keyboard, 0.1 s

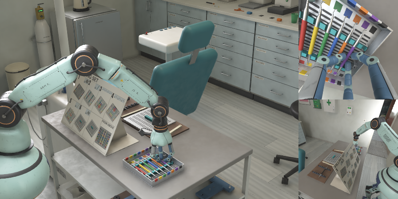R 24 990 1433, 2 100 2, 79 -2 61, 16, tips 0 -15 146, 14 9 147, -15 8 147. Base. Camera 1015, -1 44 90, 100 3 0

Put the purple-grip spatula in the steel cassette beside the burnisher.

> r2 z2
